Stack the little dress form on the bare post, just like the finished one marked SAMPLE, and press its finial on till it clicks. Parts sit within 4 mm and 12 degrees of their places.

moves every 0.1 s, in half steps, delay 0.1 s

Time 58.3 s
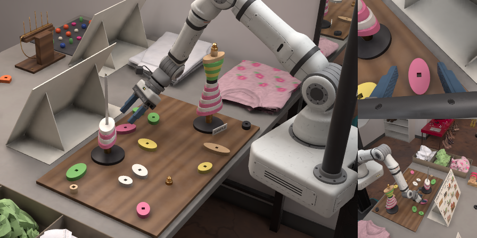C532 R466770683436571470458500591065e543648672

hold
R494514499
R490530497500502500500
R490546497
R494548499
R498538500
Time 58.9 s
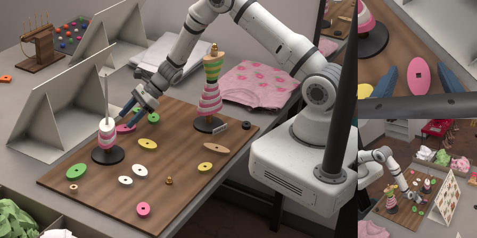C532 R464776683436571471458500591065e541653673

R500522500500500500460
R500510500500500500460
R500506500500500500460
R500504500500500500460
R500500500500500500460
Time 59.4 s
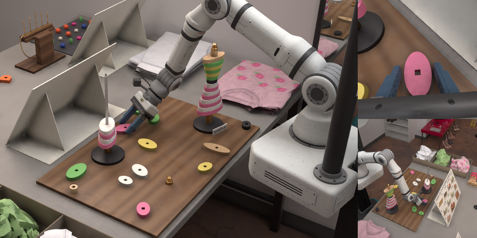C532 R464782683436571470458500591049e538658674

R502500500500500500490
R500500500500500500490
R500500500502500500490
hold
hold
hold
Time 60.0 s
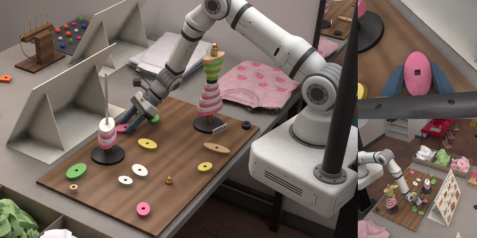C532 R464782683436571471458500591044e538657674

R502484500
R502466498500494500500
R505444493500478500500
R509436487500460500500
R512442485500448498500
R514452482500442498500
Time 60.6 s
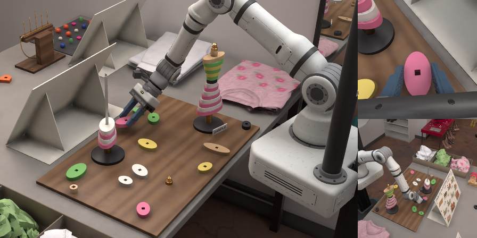C532 R465772681440571462446499584044e541652674

R516460482500442498500
R516462484502442498500
R516464484502442498500
R516464484502442498500
R516466484500442500500
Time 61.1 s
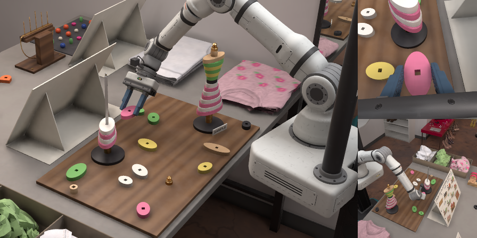C532 R469761677467572439412500547044e541652674

R517466486500442500500
R515466486500442498500
R515464486502444498500
R514464484502444500500
R517464486500442500500
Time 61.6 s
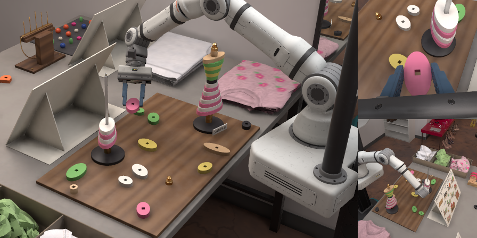C532 R473752674501573431400500498044e537657672

R515464486500442500500
R515464488500442500500
R515462486500442500500
R515462488502442500500
R513462487502444500500
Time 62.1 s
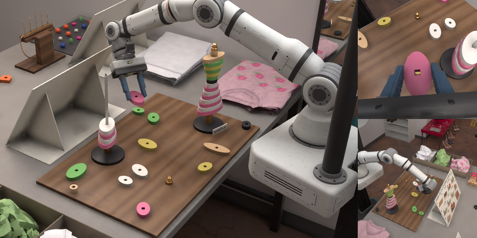C532 R477743671534573441414499449044e531661665

R515462486502444500500
R515462488500442500500
R513462489500442500500
R511462489500442498500
R511462489502444500500
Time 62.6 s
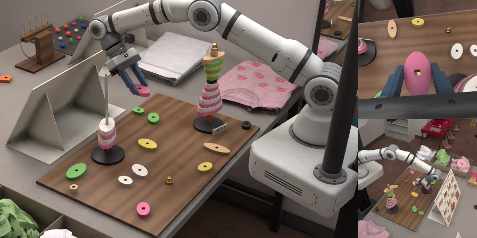C532 R480734668558574466450499414044e528659655

R511462487502444500500
R511464487500442500500
R506464485500442500500
R504464485502442500500
R504466485502444500500
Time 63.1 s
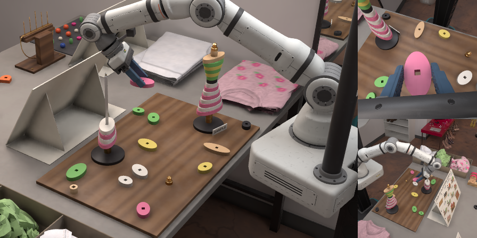C532 R482724665567574499498500400044e528650643

R504466483500444500500
R500466484500442500500
R498466482502442498500
R496468478502444498500
R491470477502444498500
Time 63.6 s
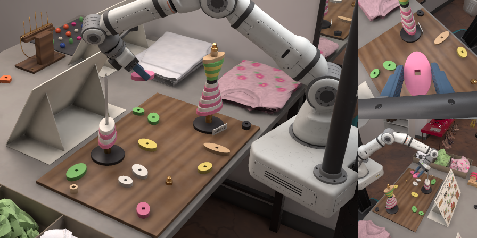C532 R483716661560574532548500412044e534638631

R489470477502442500500
R487470477502442500500
R487470475502444500500
R483470474502444498500
R483470472502444498500
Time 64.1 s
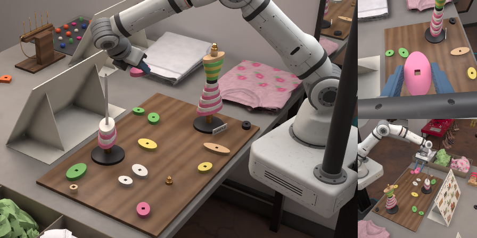C532 R480708655537572558584500446044e543626621

R483472472502444500500
R485476473502448500500
R487478477502456500500
R490484485502468500500
R493490491500480500500
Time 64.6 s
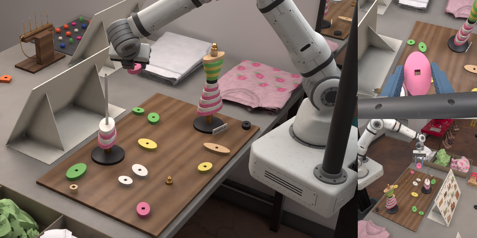C532 R476702648507571570600500490044e554617615

R498496496500490500500
hold
hold
hold
R476500499
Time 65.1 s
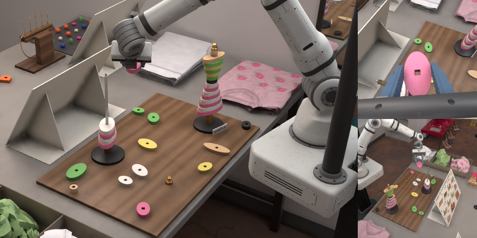C532 R475701647500571571600500500044e557615615

R452502499
R436506499
R436508499
R442506500
R448508500
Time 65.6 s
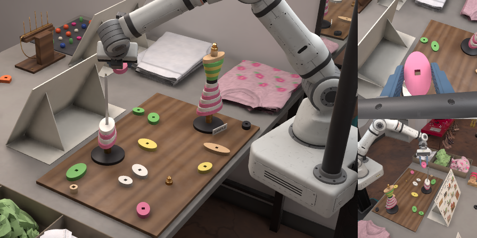C532 R464702646501571571600499499044e548622614

R460510500
R474512499
R488512499
R496516498
R500520500
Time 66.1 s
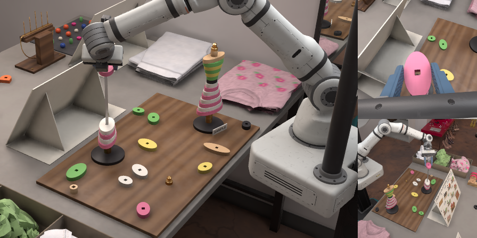C532 R454704646501571571600500499044e541629614

R500522500
R500526500
R500532500
R500548500
R500562500
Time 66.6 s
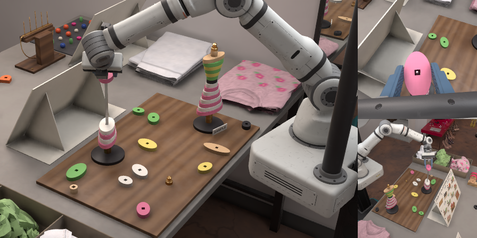C532 R454711646500571571600500500044e539631614

R500584500
R500602500
R500612498
R498608498
R500590500
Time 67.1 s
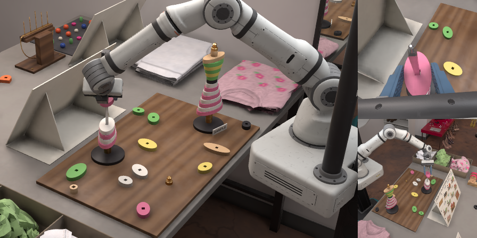C532 R454733646501571571600500499044e532640613

R500568500
R500544500
R500528500
R500516500
R500510500500500500521
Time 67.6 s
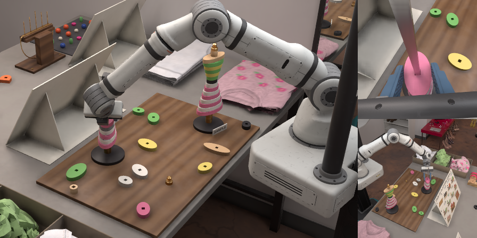C532 R454750646500571571600500499044e526649612

hold
hold
hold
hold
hold
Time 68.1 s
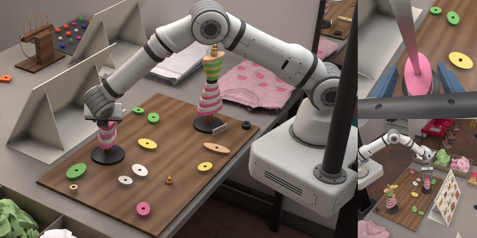C532 R454751646501571571600500499065e526650612

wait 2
R500494486
R501486470500498500500
R508480443500492500500
R516482428500486500500
R531498430500476500500
R543518447500468500500
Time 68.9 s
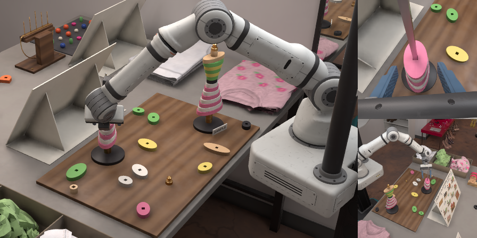C532 R456748636497571571600500505065e529646607

R554538460500462500500
R563548465500462500497
R569558470500462500500
R572562476500464500500
R568562481500468500500
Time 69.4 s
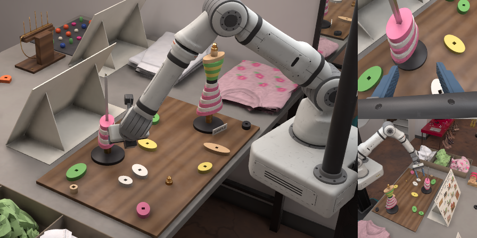C532 R470757626475570567594500535062e536638600

R557556484498474500500
R535546490498484498500
R516532496
R504518500500498500500
hold
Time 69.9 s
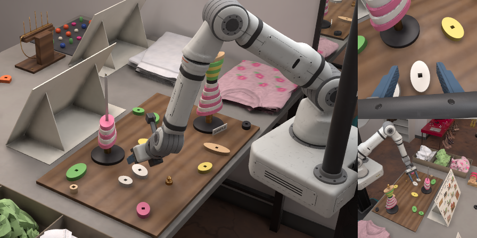C532 R482770622463571560585500553062e535640597

hold
R500498500
hold
hold
R499512506
R495528511
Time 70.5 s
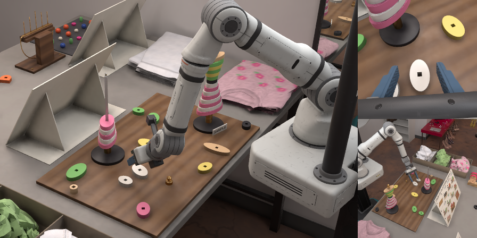C532 R482770622462571560585500553062e535641597

R495546511500498500500
R497550506
R500538502
R500522500500500500460
R500510500500500500460
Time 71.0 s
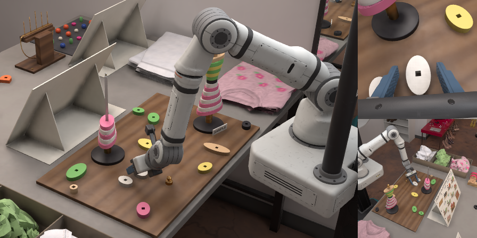C532 R481780624462571560584500554062e529649597

R500506500500500500460
R500502500500500500460
R500500500500500500460
R500500500500500500490
R500500500500500500490
R500500500500500500490
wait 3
R500486500
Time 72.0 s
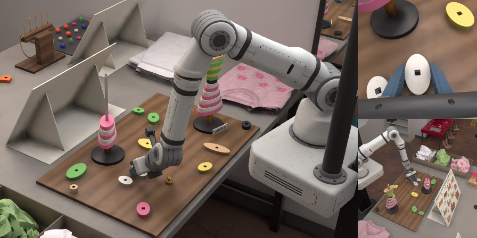C532 R481782624462571560584500553041e529650597

R500466500
R496434504500506500500
R491412509500512500500
R483396514500518500500
R480392516500522500500
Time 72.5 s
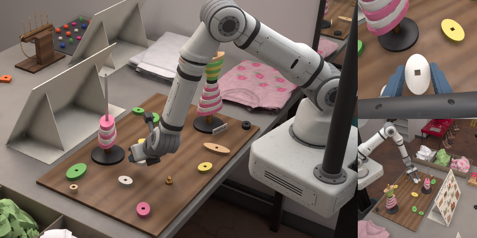C532 R480767625465571562587500549041e534641599

R478390517500524500500
R476390519500526500500
R476390519500526498500
R478392519502526498500
R478392517502524500500
